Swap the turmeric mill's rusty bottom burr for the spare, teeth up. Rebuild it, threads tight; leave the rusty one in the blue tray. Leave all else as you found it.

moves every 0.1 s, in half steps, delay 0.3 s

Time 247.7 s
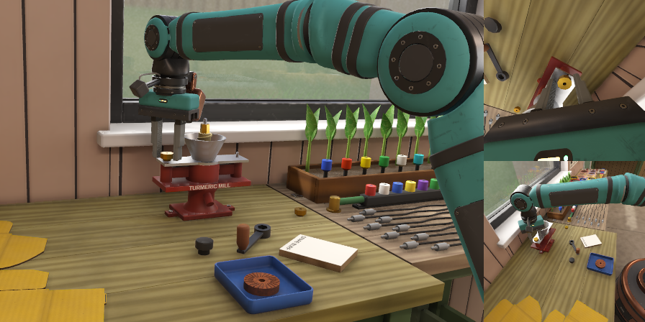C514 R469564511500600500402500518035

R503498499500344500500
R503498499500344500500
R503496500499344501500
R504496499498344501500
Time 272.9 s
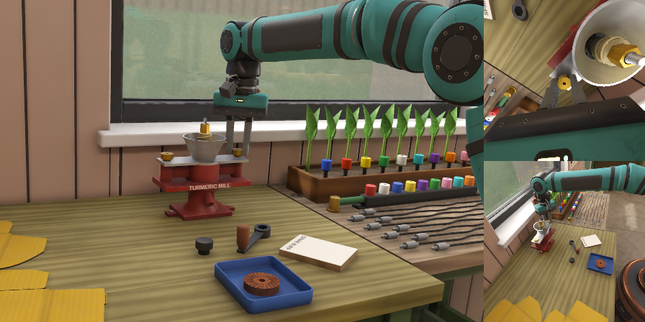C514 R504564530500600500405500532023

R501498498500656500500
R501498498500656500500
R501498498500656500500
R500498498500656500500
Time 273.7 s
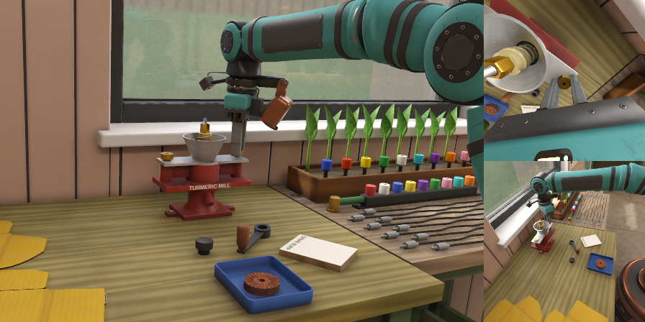C514 R504564529500600500542500591023

hold
hold
hold
R500498500500500500512
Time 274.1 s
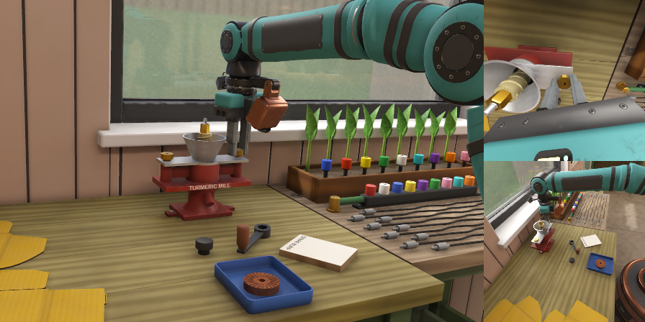C514 R504564529500600500573500569023

hold
hold
R501496499
R503496497500476500500
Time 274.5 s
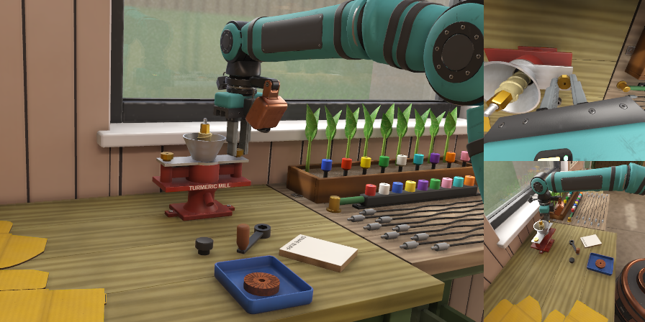C514 R504564530500600500573500569035

R503496497500430500500
R503496497500386500500
R502496499500358500500
R502496499500348500500
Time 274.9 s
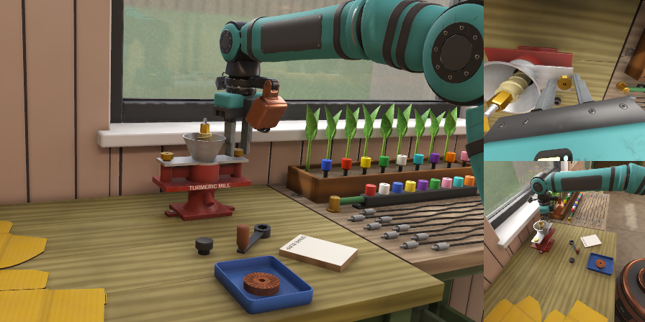C514 R504564530500600500566500575035

R502498499500346500500
R502498498500344500500
R502498498500344500500
R502498499502344501500
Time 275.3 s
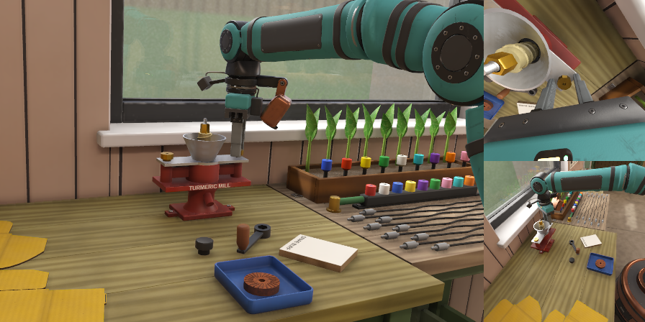C514 R504564530500600500494500600035

R503496499502344501500
R501496498502344501500
R503496497500344500500
R502498499500344500500
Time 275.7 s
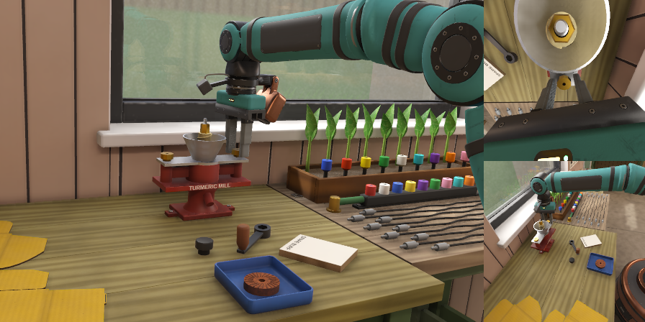C514 R504564530500600500422500562035

R502498499500344500500
R502498498500344502500
R502496498500344502500
R503496497499344502500
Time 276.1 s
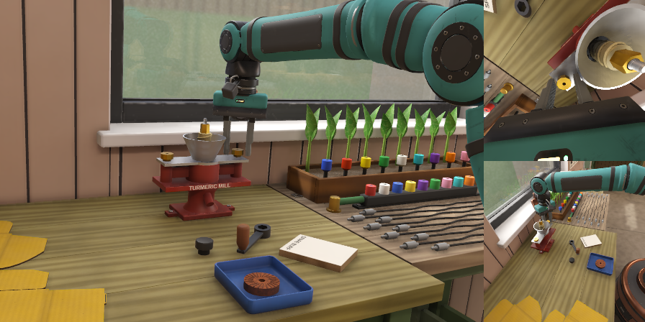C514 R504564530500600500401500484035

R503496499500344500500
R501498499500368500500
R502498499500412500500
hold
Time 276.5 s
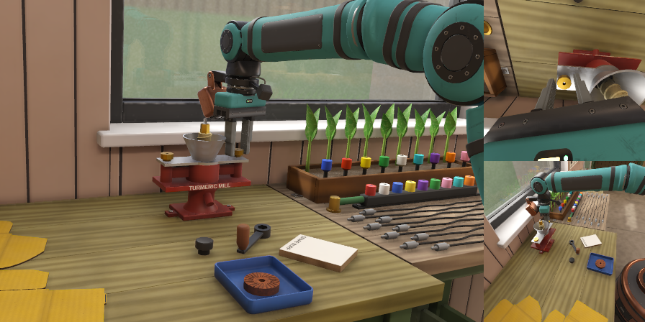C514 R504564530500600500446500416035

hold
hold
hold
R502496498500500500465
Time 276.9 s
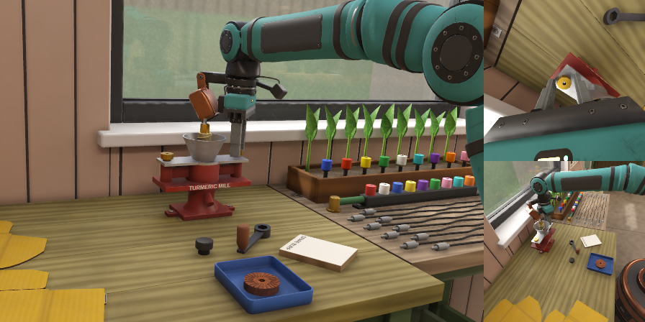C514 R504564530500600500481500402035

hold
hold
hold
R502496498500508502500
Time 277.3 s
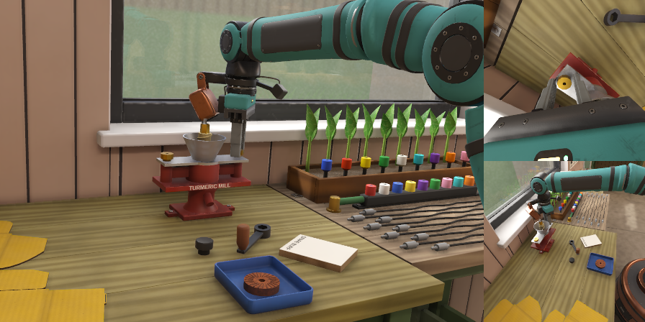C514 R504564530500600500482500402024

R502496498500548500500
R502496498500592500500
R502496500500630500500
R502496499500648500500
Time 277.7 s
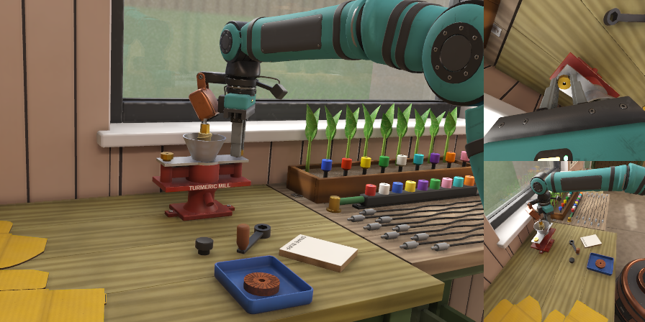C514 R504564530500600500477500403023

R502496499500654500500
R501496499500656500500
R501496498500656500500
R501496498500656500500
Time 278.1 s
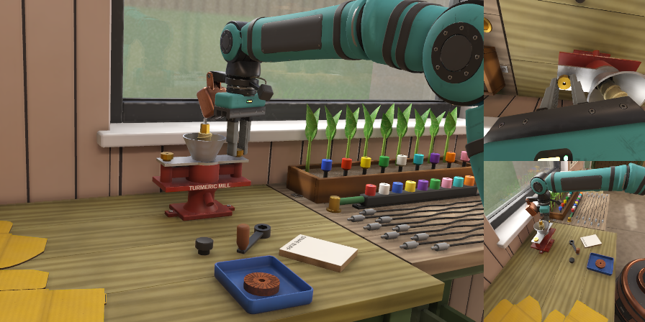C514 R504564530500600500418500443023

R502496498500656500500
R502496498500656500500
R501496498500656500500
R501496497500656500500
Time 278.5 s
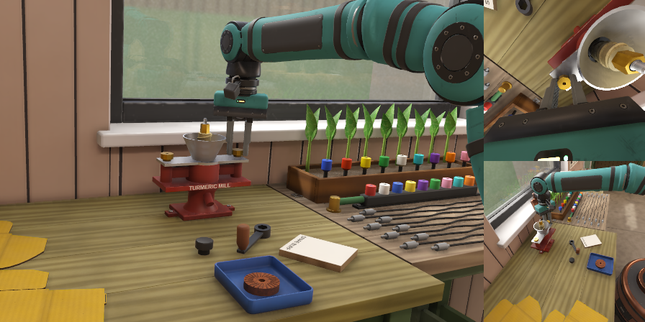C514 R504564530500600500403500522023

R500496497500656500500
R501496498500656500500
R501496498500656500500
R501496498500656500500
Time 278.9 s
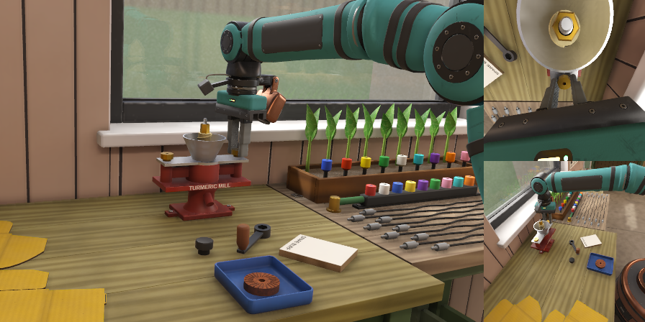C514 R505564530500600500451500587023

R500496498500656500500
R500496498500650500500
R500496500500610500500
R502496499500564500500
